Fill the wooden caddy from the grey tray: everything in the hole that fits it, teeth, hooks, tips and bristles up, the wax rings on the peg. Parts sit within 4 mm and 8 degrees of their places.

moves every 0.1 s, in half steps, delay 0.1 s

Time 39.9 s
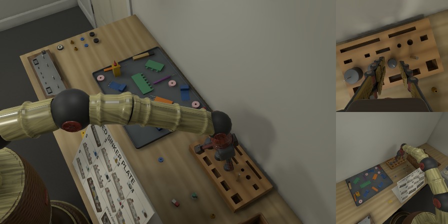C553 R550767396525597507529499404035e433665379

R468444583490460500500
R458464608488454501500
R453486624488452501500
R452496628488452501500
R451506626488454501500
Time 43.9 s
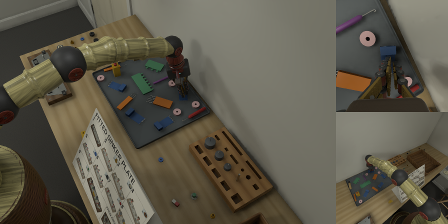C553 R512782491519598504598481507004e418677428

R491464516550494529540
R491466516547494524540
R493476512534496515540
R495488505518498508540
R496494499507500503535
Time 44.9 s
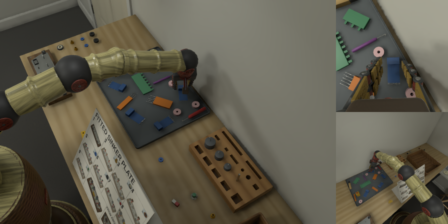C553 R510775495498591540600499507049e424676417

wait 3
R497496497
hold
hold
R499502496
R501508496
R501518496502502500500
R501520498
R500522498
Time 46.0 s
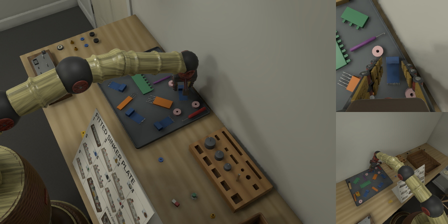C553 R510777494498591541600499507049e425677417

R500518498
R498514499
R497510497
R497504497
hold
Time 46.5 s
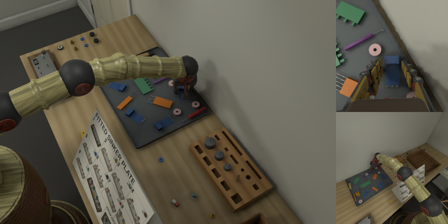C553 R511783494498591541600499507049e426680418

R498496499
R498496499500500500477
hold
hold
hold
hold
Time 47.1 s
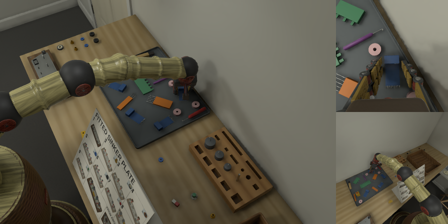C553 R510784494498591541600499507049e426681418

hold
hold
hold
hold
hold
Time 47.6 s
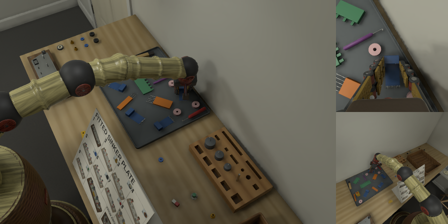C553 R511784494498591541600499507037e426681418

R495486495496498501500
R488478491491494504500
R474468484479488507500
R459466473463482509500
R448464463450478507500
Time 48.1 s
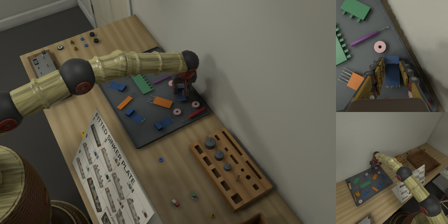C553 R507780492493595531599504512037e426680419

R441468456442476507500
R438474453437478504500
R437478451434480501500
R439480451435482495500
R441480450436482490500
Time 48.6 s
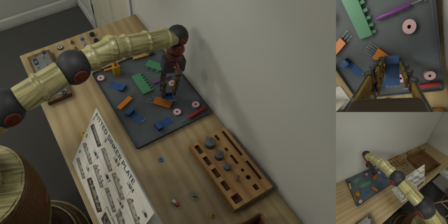C553 R493774482489597479595517526037e420683431

R443484450437484484500
R446490453438486480500
R451500458440486473500
R458512462441486469500
R471522472447486465500
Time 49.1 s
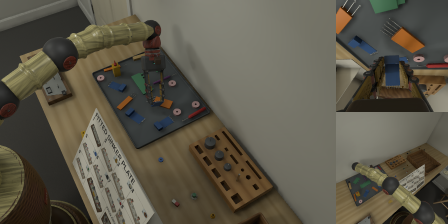C553 R481773471510573433595514530037e408683444

R483528481451486464500
R495528489462488470500
R501522494474492477500
R501508496487496487500
hold
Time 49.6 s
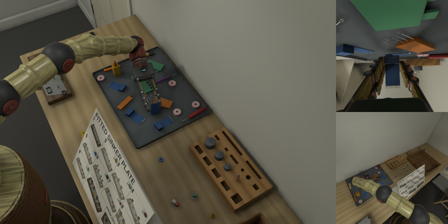C553 R479780468532542415594501535037e401697453

hold
R497504497
R497514497
R499516496
R499510496501500498516
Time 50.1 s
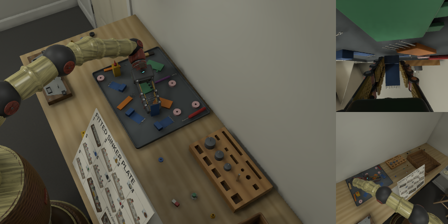C553 R478782468532541415593501536037e400700454

hold
hold
hold
hold
hold
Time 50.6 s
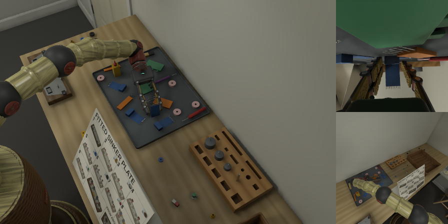C553 R478783468533541415593499536052e401701454

hold
R499488494507500503500
R502478489516500507500
R506460480531500511500
R506452474542500515500
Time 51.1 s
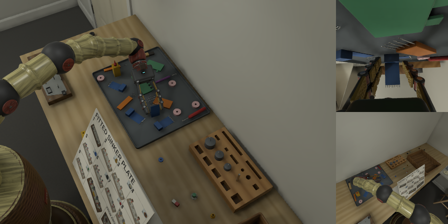C553 R479781467532548418593500536053e401696453

R506450474542500515500
R504462481534500513473
R502480491518502508500
R500492498
hold
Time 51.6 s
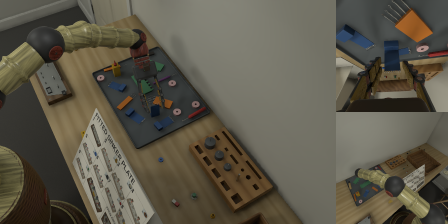C553 R480773463526571434593499536053e401669441

hold
hold
hold
hold
hold
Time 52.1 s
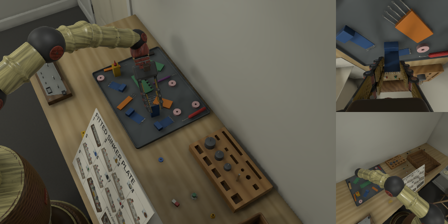C553 R480773463526571434594499535037e402670441

hold
R499486496506504499500
R502476491512514497500
R510466479526534496500
R517464465536554496500
R526466453545572491500
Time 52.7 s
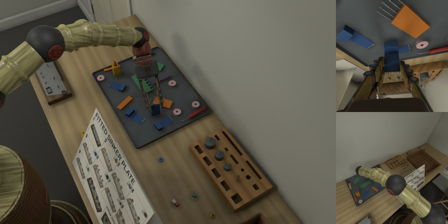C553 R481770461520576438597495525037e403666437

R532472443547582491500
R537476438545588491500
R539478438543590492500
R541480437539590493500
R540480435538592495500
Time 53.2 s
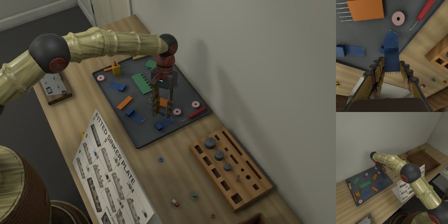C553 R490764448492594468588492453037e413657417

R540482435534594498500
R542484435533594499500
R542486435531594499500
R543486437529594501500
R543486437528594506500
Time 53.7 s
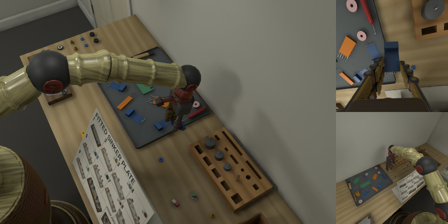C553 R501761432485598509525513404037e419651395

R543486439529594508500
R545488438529594508500
R545490438527594510500
R545490438527594512500
R544492441527594512500
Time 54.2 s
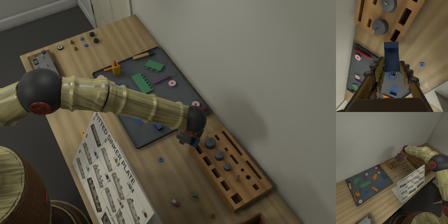C553 R513759417500591541446534423037e420647377

R546492442528592514500
R546494444530592516500
R545498446530592516500
R545498448530592516500
R546498452533590517500
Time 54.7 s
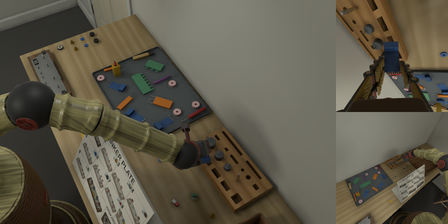C553 R525758402528580553406534498037e417645366

R545502457535590517500
R546506467535590517500
R542510476532584515500
R530512487527568510500
R518510496520548508500
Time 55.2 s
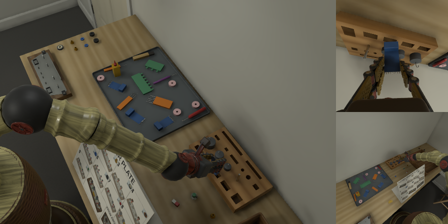C553 R538760392555572543431509572037e417645364

R506504501511526504500
R500498502
hold
hold
hold
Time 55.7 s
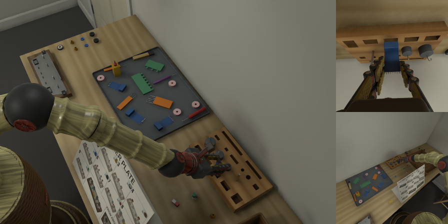C553 R541761391561570537449499586037e416646366

hold
R497498503
R497498505
hold
R498496500
hold
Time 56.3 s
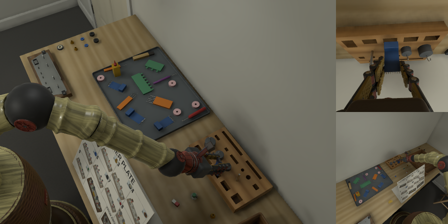C553 R541762392561570537449499586037e417646366

hold
R496500499500500498500
R495504497
R495510497
R497512497500500498500
R498514499
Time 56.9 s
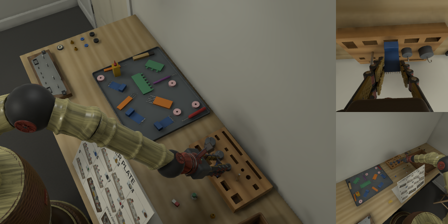C553 R540763391562570537449500586037e417647366

R498510499
hold
hold
R498494500
hold
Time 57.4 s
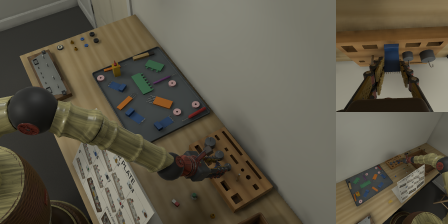C553 R540766391562569537449500586037e417649366

R498498500
R496508501
R496518501
R496520501
R498514500502500500510
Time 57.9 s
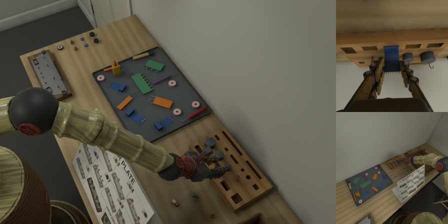C553 R540768391562570537449500586037e418650366

R498504499502500500509
hold
R498496499
hold
hold
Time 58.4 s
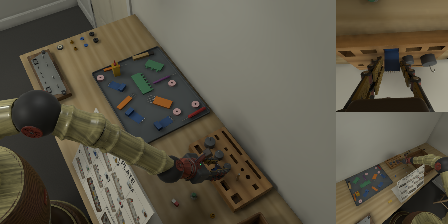C553 R540770391562569537449500586046e419652366

hold
hold
R496484501
R496466501498498499500
R490436500493488497500
R480416503489474496500
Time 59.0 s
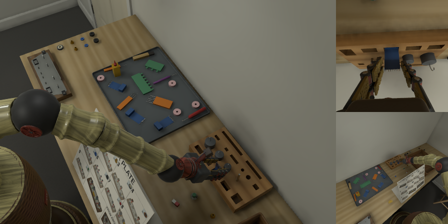C553 R540768391562569537449500586046e418650366

R466402512480454492500
R449408528469436491500
R439428553462424488500
R431452576462418488500
R430480596462416488500
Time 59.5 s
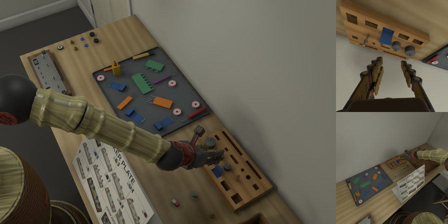C553 R531747397550574546419521555046e410636366

R432500606460416489500
R438518611460418489500
R442530612460422489500
R447538609462424488500
R451542608462424488500
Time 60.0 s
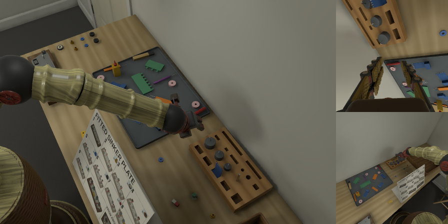C553 R515748423525586544409537479046e408635378

R457550605460426487500
R461556604460426487500
R466562600459428485500
R473564595458428485500
R482566582459432483500
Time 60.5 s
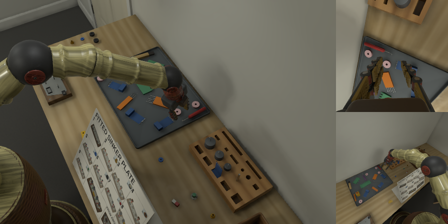C553 R505763450513597522449526418046e411643399

R491562566461440484500
R497550542473456488500
R501530522482472492500
R501510506492486494500
hold
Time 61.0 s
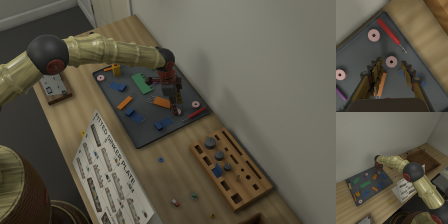C553 R503777466518598500494501400046e413656416

R497496497
hold
hold
hold
R499496496
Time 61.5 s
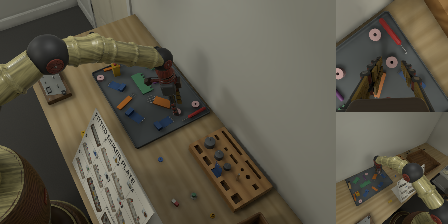C553 R503778466520598499496500400046e412656417

R499496494
hold
hold
R500496498
hold
R500500498
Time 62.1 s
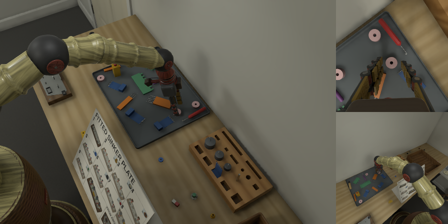C553 R503778466520598499496500400046e413656417

R498508499
R498518500
R498522500
R500520498500500500500
R500516498
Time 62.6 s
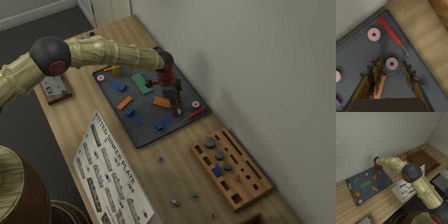C553 R503782466519598499496500400046e414658417

R497510497
hold
hold
hold
R500496498500500500476
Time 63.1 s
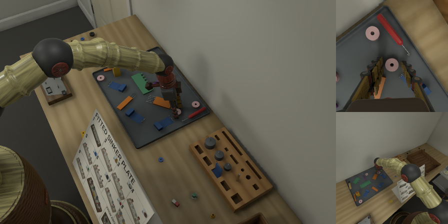C553 R503784466519598499496500400046e414660418

hold
hold
hold
hold
hold
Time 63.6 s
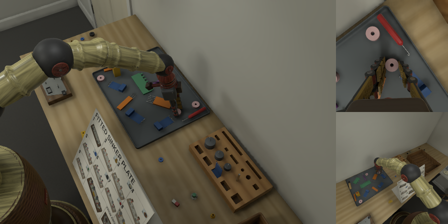C553 R503784466519598499496500400033e414660418

hold
hold
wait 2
R494484493
R492470485500498500500
R495448462500494500500
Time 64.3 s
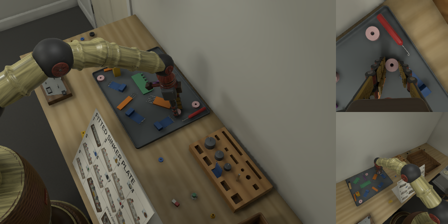C553 R503784466519598499496500400032e414659418

R501434436500492502500
R518430410500492502500
R533436394500490502500
R549446386500490500500
R560452385498490500500
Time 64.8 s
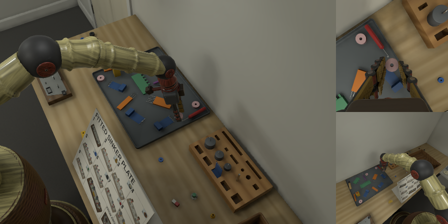C553 R506770449519598501503501400032e412648406

R564456388498490500500
R569460390498490500500
R573464391500490498500
R575468390500490498500
R577474390500490498500
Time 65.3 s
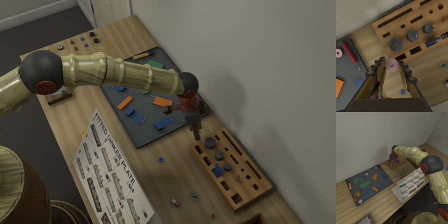C553 R524759421518598502512500401032e418647391

R580478393500490498500
R585486396500490498500
R586492400500490498500
R582504411500490498500
R574516429500490498500
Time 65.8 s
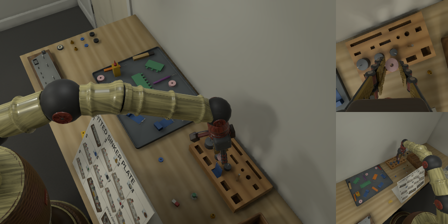C553 R545755394518598504521500402032e431660378

R552520457
R530518479500496498500
R511508495
hold
R496494501500500498500
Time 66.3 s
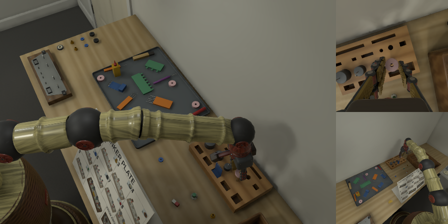C553 R558760383518598505527500404032e440678373

hold
hold
R496500501
hold
hold
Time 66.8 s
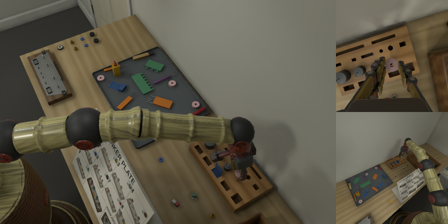C553 R558760383518598505527500404032e440678373

hold
R492498502
R492502502
R492506502
R494508499500500498500
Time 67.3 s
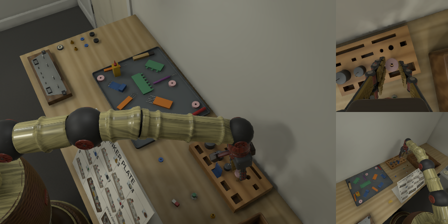C553 R558761383518598505527500404032e440678373

R494508499
R494508501
hold
hold
hold
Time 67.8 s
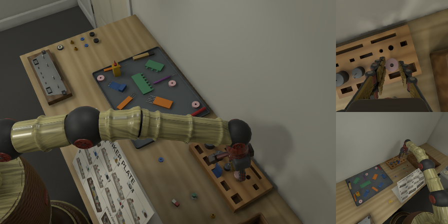C553 R558763383519598505527499404032e440677373

R494506499
R494518499
R494530499
R494536499
R494538499
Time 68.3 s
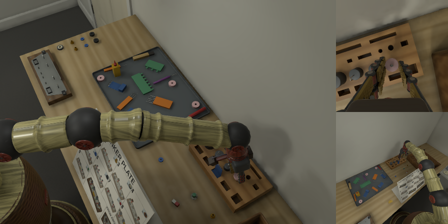C553 R558767383519598505527500404032e440678373

R494536499
R494524499
R494512499500500500510
hold
hold
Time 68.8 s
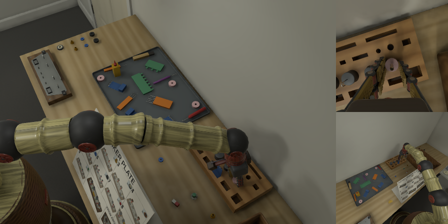C553 R558775383520598505527500404032e441682373

R496498499
hold
R496496501
hold
hold
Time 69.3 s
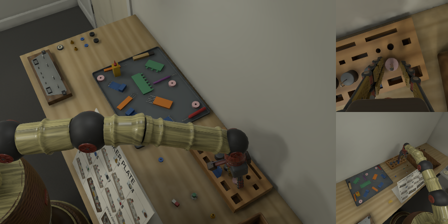C553 R557775383519598505527500404042e441682373

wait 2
R496480499
R496462499500500500540
R496428501500496500540
R491406506499490502540
R479402525497470503540
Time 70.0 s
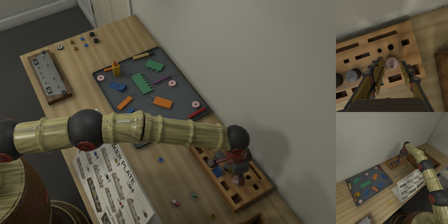C553 R557769383519598505528500404042e440679373

R462420548493448504540
R442452577491430506540
R428474597489420507540
R419494609489418507540
R419498609491420506540
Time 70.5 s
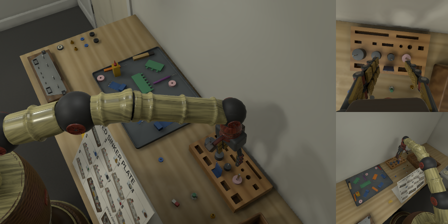C553 R547752398513599506569496427070e435666380

R419504609494422508540
R418508607496422507540
R418512607497424507536
R420512607497426507500
R420514607497426507500
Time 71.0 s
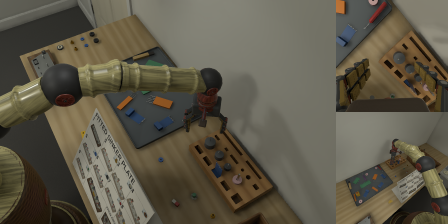C553 R527754426504600505599497489114e426657393

R422514606499426506500
R422518605499428506500
R421520603500428508500
R419522603500428508500
R422522605502426508500
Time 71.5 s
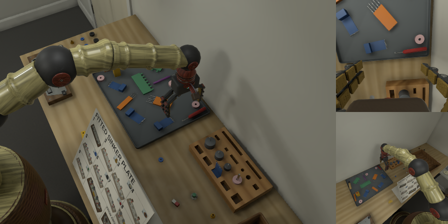C553 R507759454496600502585502553132e419656408

R422522605504426507500
R423524602504426509500
R423526602504426509500
R423530602504426509500
R423534602505424511500
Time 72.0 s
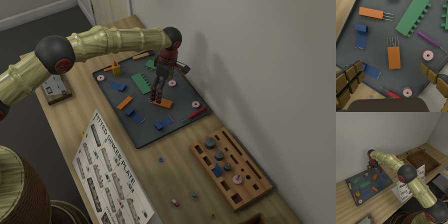C553 R487767481488599498533506594132e414663424

R426538597505422511500
R434544587507422513500
R443546573507426513500
R460540548507442511500
R475526526506462507500
